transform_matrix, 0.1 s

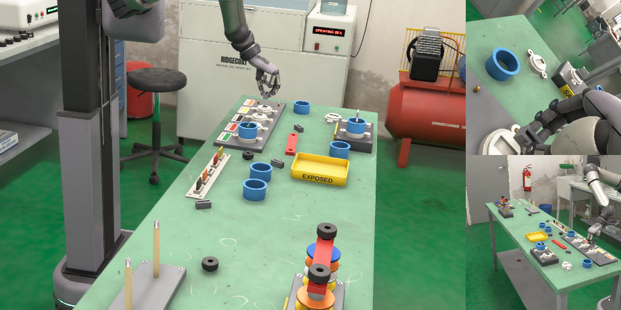R 455 -26 78, 2 0 -100, 100 -8 2, 9, tips 13 29 105, 20 51 105, 5 50 105, -9 36 47. Base. Camera 579 -1645 576, -12 91 -40, 99 16 6
matrix: 0.077 0.997 0.022 0.455 0.997 -0.077 -0.002 -0.026 0.000 0.022 -1.000 0.078; gripper: 0.009; thumb: 0.013 0.029 0.105; index: 0.020 0.051 0.105; middle: 0.005 0.050 0.105; ring: -0.009 0.036 0.047
base: 0.000 0.000 0.000

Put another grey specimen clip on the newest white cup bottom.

matrix: 0.082 0.997 0.018 0.452 0.997 -0.081 -0.003 -0.024 -0.002 0.018 -1.000 0.079; gripper: 0.000; thumb: 0.015 0.047 0.098; index: 0.019 0.043 0.102; middle: 0.005 0.042 0.101
